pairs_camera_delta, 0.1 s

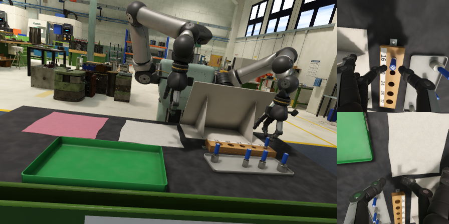R 15 -13 809, -17 92 36, -9 -38 92, 30, tips 0 -25 145, 23 103 129, 0 23 147, -23 103 129. L 440 104 913, -17 93 33, 10 35 -93, 25, tips 0 22 145, 23 -85 142, 0 -20 146, -23 -85 142. Base. Camera 1231, 15 -95 -26

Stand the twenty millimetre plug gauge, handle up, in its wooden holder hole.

R: position x=+0 y=+0 z=+0 rotation rx=+0.0 ry=+0.0 rz=-0.1 thumb thumb_x=+0 thumb_y=+0 thumb_z=+0 index index_x=+0 index_y=+0 index_z=+0 middle middle_x=+0 middle_y=+0 middle_z=+0 ring ring_x=+0 ring_y=+0 ring_z=+0 | L: position x=-6 y=-33 z=-22 rotation rx=+0.3 ry=-1.9 rz=-0.5 grip=+6 thumb thumb_x=+0 thumb_y=+3 thumb_z=+0 index index_x=+0 index_y=-13 index_z=-9 middle middle_x=+0 middle_y=-3 middle_z=+0 ring ring_x=+0 ring_y=-13 ring_z=-9 | base forward=+0 left=+0 turn_left=+0.0
